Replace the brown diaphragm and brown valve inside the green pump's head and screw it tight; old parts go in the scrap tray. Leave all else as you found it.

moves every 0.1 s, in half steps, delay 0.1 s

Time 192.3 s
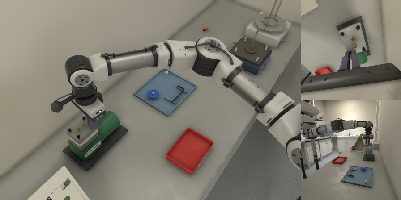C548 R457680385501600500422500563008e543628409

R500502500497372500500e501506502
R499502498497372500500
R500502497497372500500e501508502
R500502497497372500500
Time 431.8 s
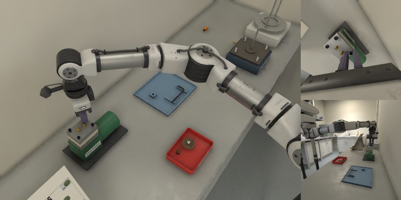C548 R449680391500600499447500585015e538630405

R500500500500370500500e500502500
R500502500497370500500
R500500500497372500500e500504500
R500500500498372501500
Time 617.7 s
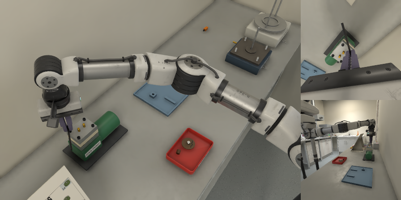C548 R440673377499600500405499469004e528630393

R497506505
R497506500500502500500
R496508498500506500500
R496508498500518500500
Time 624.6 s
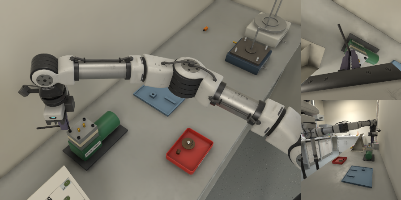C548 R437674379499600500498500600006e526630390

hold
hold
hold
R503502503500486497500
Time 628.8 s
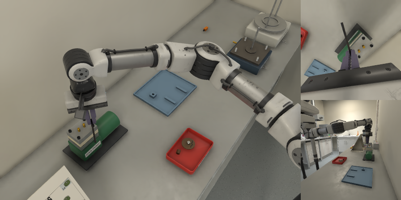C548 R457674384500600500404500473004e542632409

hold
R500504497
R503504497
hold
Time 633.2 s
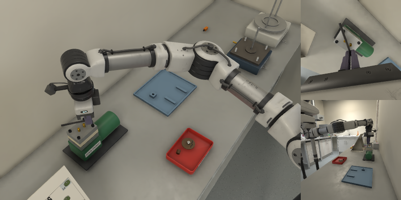C548 R455675385499600501483499598005e541630408

R503502500
hold
hold
R503502500499524498500
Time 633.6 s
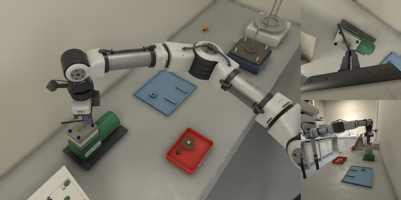C548 R455675385499600501493499600006e541631408

R501502502499538498500e503496500
R503502500499532498500
R503502500497518500500
hold
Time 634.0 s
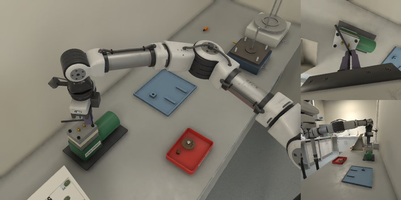C548 R455675385499600502508499600007e541630408

hold
R502500499499482498500
R502500499499460498500
R502498496499454498500
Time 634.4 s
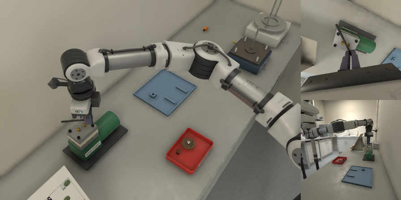C548 R455675385500600501499499600006e541630408

R502496496497462500500e500496500
R500494497497478500500
R502490499
hold
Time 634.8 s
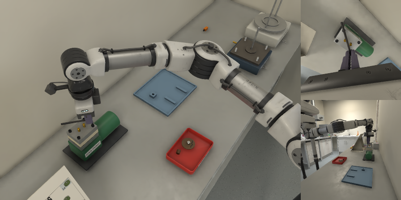C548 R455674385500600500477500597004e541630408

hold
hold
R499496498
R499492498500504500500
R502484490502530499500
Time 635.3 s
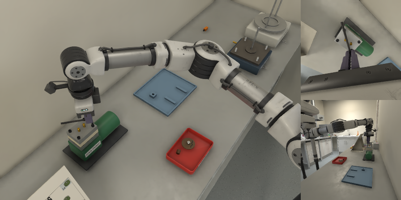C548 R455673384500600500477500597004e541630408

R508480481502562499500
R509484467501588502500e502486499
R511494460501596502500e502484499
R513506462500592500500
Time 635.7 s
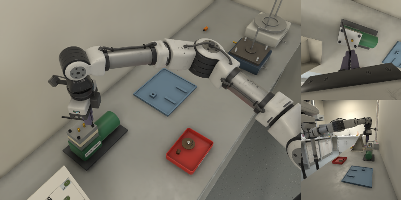C548 R456670380500600501522500598004e541628407

R512514467500576500500
R508514481500546500500
R502506493500518500500
hold
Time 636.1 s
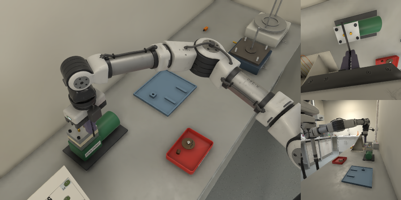C548 R458672374500600501562500579004e541627407

hold
R500500500500500500500
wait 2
R498528501
R498556501
R500562503e503526507
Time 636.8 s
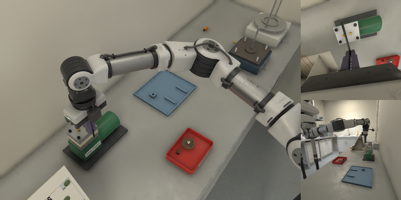C548 R458673374500600500562500579004e541628408

R498542501
R500520500
hold
hold
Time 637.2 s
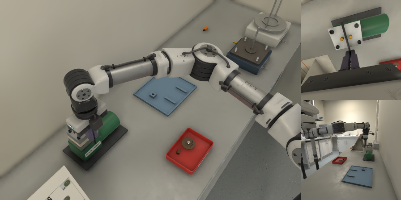C548 R458683375500600500562500579004e541633408

hold
R500500500500500500510
hold
hold
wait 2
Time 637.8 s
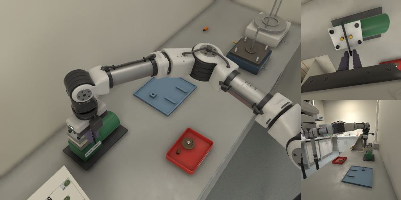C548 R458683375500600500562500579014e541633409

hold
R498500501
R495500504
R492500506
R491500508
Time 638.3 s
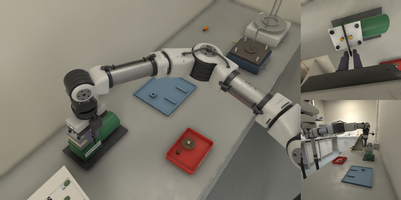C548 R458683375500600500562500579014e541633408

R492500506
R495500504
hold
hold
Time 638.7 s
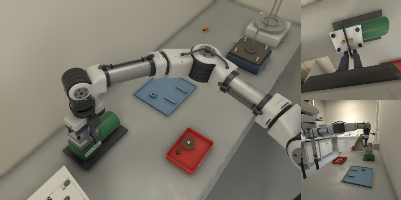C548 R456683376500600500562500579014e540633408

R500500500500500500486
hold
hold
hold
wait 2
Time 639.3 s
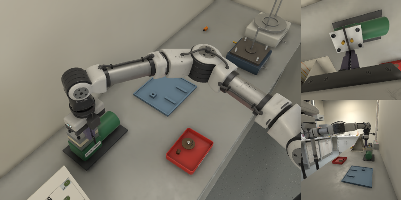C548 R456683376500600500562500579004e540633408

hold
R500494500
R500486500
R500472500
R500460500
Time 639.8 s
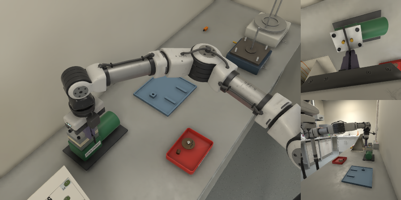C548 R456681376500600500562500579004e540632408

R505442506500496500500
R517434517501490502500e518462509
R541448541504476505500e546468535
R564474567508464507500e579484560
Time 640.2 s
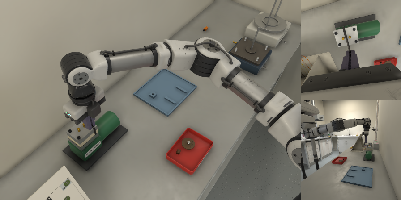C548 R458670378499600501558500581004e542627408

R578494581509456508500e593496569
R580498584511454507500
R581498581511452507500
R581498581512452506500
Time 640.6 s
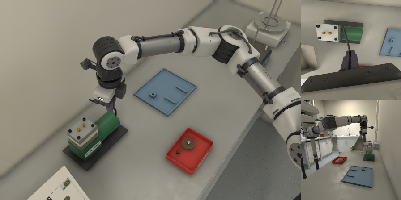C548 R474668394492599507531496595004e559625420

R581500581512454506500e609506543
R581500581514454504500e610504535
R579498583515454503500e609506528
R579498583515454503500e609512520
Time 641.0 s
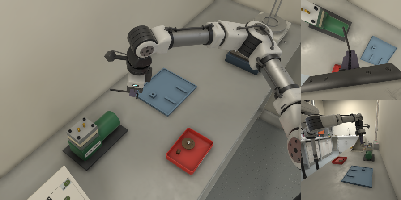C548 R490668410484598512499487599004e581627429

R580500584517454502500e612516515
R581500581517454502500e612518508
R581498581518456501500e608516500
R581500581518456501500e607516493
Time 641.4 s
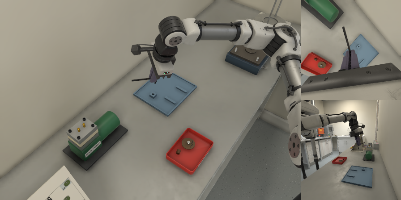C548 R506667427478596518468475592004e603630432

R579502583518456501500e605520487
R578504581520456499500e601524483
R574518576520458499500e591530479
R567536567519462498500
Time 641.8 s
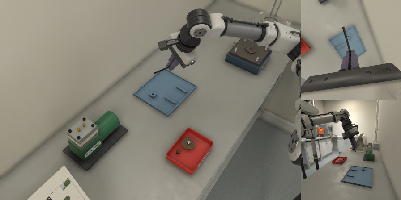C548 R522668444471593524443464574004e625634430

R553562553514472499500
R537578537510480500500
R522590521507488499500e532552485
R510592510e515542490
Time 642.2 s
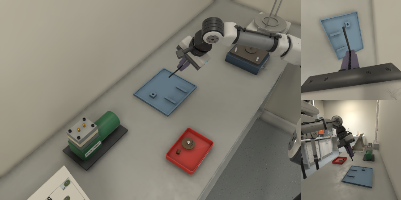C548 R532681454467591526430458558004e638644426

R501586502
R500576500
R500544500
hold
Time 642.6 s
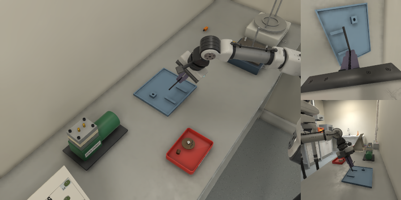C548 R533697454467591527430458557004e641653424

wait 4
R500500500
hold
hold
R500512500500500500509
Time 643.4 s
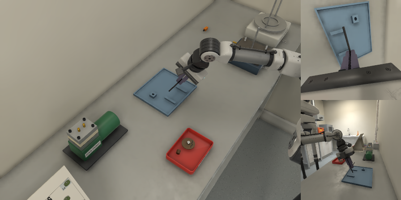C548 R533698454467591527430458557004e641654424

R500522500
R500526500
R500522500
R500518500
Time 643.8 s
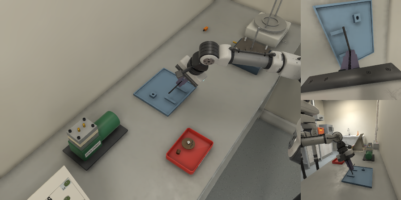C548 R533702454467591527430457557004e641656424

R500512500
R505510496495500494500
R509508492490500488500
R511508491487500484500
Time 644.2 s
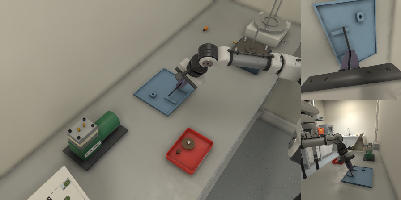C548 R533704454470592525429460558005e640657423

R511510491487500484500
R508512491486500483509
R509512492486500483500e474480513
R508514494486500483500
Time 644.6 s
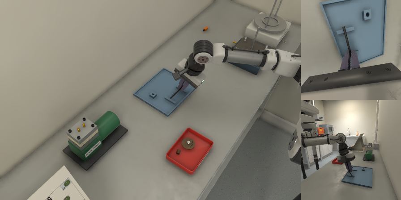C548 R535706452480597517425474561005e636654426

R507514497486500483500
R506514495487500484500
R505512496489500486500
R502512496489500486500
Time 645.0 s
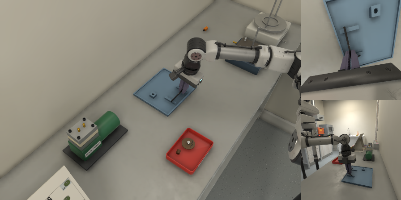C548 R537709451491599508423488563005e631652428

R502510499490500488500
R502508499494500492500
hold
hold
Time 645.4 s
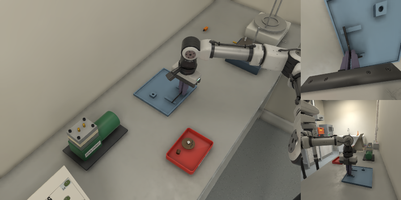C548 R537711451498600502423497563006e626651429

hold
R500500500500500500510
R500500500500500500509
hold
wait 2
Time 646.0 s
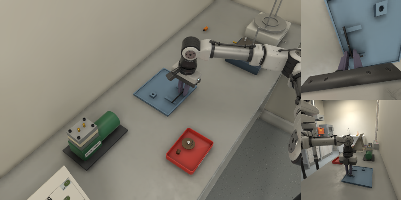C548 R537711451498600502423497563014e626651429

hold
R500496500
R500486500
R500470500
R500454500
R500456500e501474502
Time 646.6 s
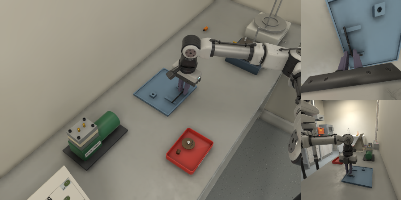C548 R537708451498600502423497563014e626650430

R500474500
hold
hold
hold
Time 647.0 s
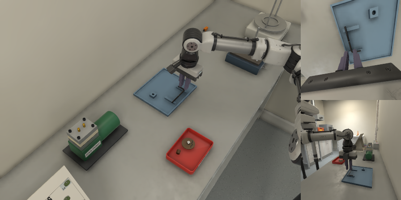C548 R537702451498600502423497563014e626647430

R500500500
R503486495500500500540
R507460487500500500540
R514434479499500498540
R517418473499500498540
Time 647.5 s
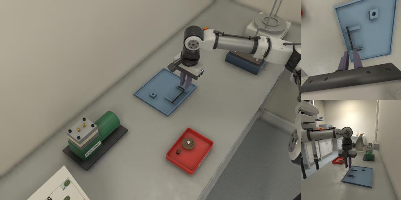C548 R538697449498600502423497563020e627646430

R520412471496500498540
R519410469496500498535e513448494
R517416471e512444493
R516426475e514432489
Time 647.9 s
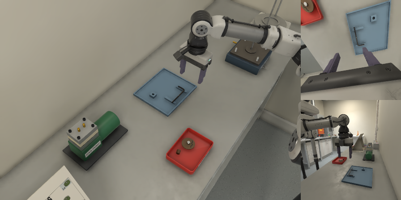C548 R542679443499600500423499563076e630638429

R512448483499500498500e511440488
R505474491e507462492
hold
hold
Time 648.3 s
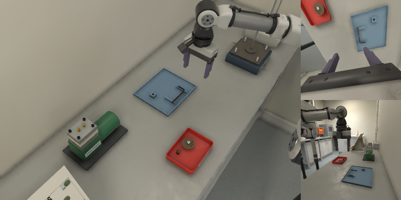C548 R544671440500600500423500563077e632626427

hold
hold
hold
hold
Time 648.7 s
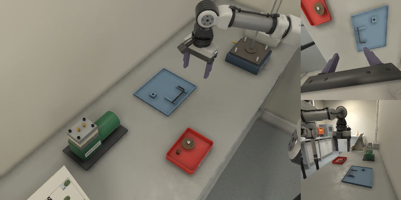C548 R544671440500600500423500563077e632626427

hold
hold
hold
hold
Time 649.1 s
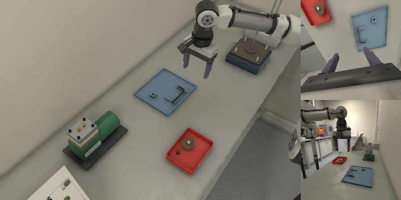C548 R544671440500600500423500563077e632626427

done
